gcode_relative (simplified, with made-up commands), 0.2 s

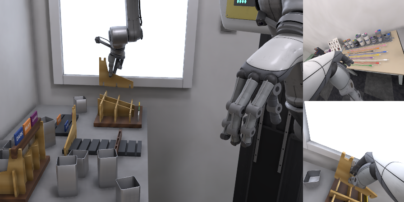R 47 -791 205, 14 -15 -98, -75 -66 0, 1, tips 17 41 134, 26 59 135, 7 59 135, -11 47 61. L 445 199 372, 0 0 -100, -100 0 0, 104, tips 9 10 133, 25 -112 135, 6 -113 135, -11 -113 131. Base. Camera 883 438 560, -63 -71 -31, -75 66 4

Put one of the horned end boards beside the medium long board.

T1 G91 G1 X-18.5 Y-16.6 Z-10.5 A0.0 B0.1 C5.6 S0.0
